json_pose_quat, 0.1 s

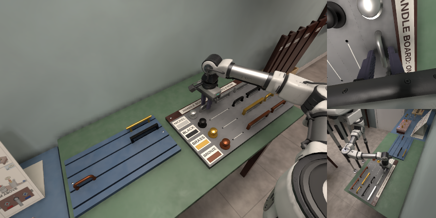R 702 -236 52, 0 0 -100, 100 1 0, 27. Base. Camera 310 203 613, 63 -32 -71, -53 -85 -8
{"arm": {"position": [0.702, -0.236, 0.052], "rotation": [0.003, 0.703, 0.711, 0.000], "gripper": 0.027}, "base": [0.000, 0.000, 0.000]}

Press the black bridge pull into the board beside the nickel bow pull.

{"arm": {"position": [0.702, -0.235, 0.062], "rotation": [0.002, 0.704, 0.710, 0.000]}}
